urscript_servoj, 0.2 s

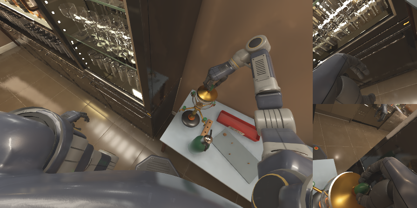R joints 26 65 -43 49 78 -110 -95, 544 -195 445, -1 1 -100, -38 92 1, 18, tips 15 28 124, 24 61 125, 6 62 125, -10 40 63, -21 39 57. L joints 90 7 -8 103 40 -107 -79, 233 461 325, 0 0 -100, -98 20 0, 41, tips 15 -19 124, 24 -75 126, 6 -74 126, -10 -40 66, -21 -39 59. Torso joints 832. Base. Head 12 60. Camera 99 14 936, 49 10 -86, 21 -98 0
servoj([0.4521, 1.1329, -0.7550, 0.8552, 1.3581, -1.9212, -1.6625]) # right
rq_move(206) # right
set_thumb([0.015, 0.028, 0.124]) # right
set_index([0.024, 0.061, 0.125]) # right
set_middle([0.006, 0.062, 0.125]) # right
set_ring([-0.010, 0.040, 0.063]) # right
set_little([-0.021, 0.039, 0.057]) # right
servoj([1.5636, 0.1203, -0.1465, 1.7969, 0.7057, -1.8671, -1.3835]) # left
rq_move(147) # left
set_thumb([0.015, -0.019, 0.124]) # left
set_index([0.024, -0.075, 0.126]) # left
set_middle([0.006, -0.074, 0.126]) # left
set_ring([-0.010, -0.040, 0.066]) # left
set_little([-0.021, -0.039, 0.059]) # left
set_torso([0.832])
set_base([0.000, 0.000, 0.0000])
set_head([0.2077, 1.0424])

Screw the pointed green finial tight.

servoj([0.4481, 1.1308, -0.7553, 0.8523, 1.3560, -1.9161, -1.6644]) # right
rq_move(246) # right
set_thumb([0.017, 0.047, 0.119]) # right
set_index([0.022, 0.051, 0.122]) # right
set_middle([0.006, 0.053, 0.122]) # right
set_ring([-0.010, 0.040, 0.061]) # right
set_little([-0.020, 0.040, 0.055]) # right
set_index([0.023, -0.075, 0.126]) # left
set_ring([-0.010, -0.041, 0.066]) # left
set_base([0.000, 0.000, 0.0003])
set_head([0.2097, 1.0418])
